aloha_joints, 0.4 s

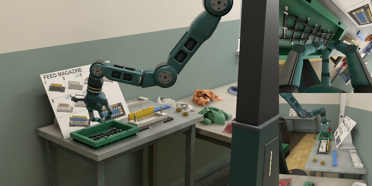R joints -37 28 74 -1 -88 127, 493 209 100, 17 -54 -83, -12 -84 52, 13, tips 0 -15 152, 13 7 152, -12 7 152. Torso joints 836. Base. Camera -785 1507 707, 61 -74 -27, -77 -64 0
[-0.642, 0.496, 1.289, -0.017, -1.538, 2.210, 0.09, 0.000, -0.015, 0.152, 0.013, 0.007, 0.152, -0.012, 0.007, 0.152, 0.836, 0.000, 0.000, 0.000]

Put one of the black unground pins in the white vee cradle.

[-0.748, 0.516, 1.158, -0.142, -1.739, 1.548, 0.09, 0.000, -0.015, 0.153, 0.013, 0.008, 0.153, -0.013, 0.007, 0.153, 0.836, 0.000, 0.000, 0.000]
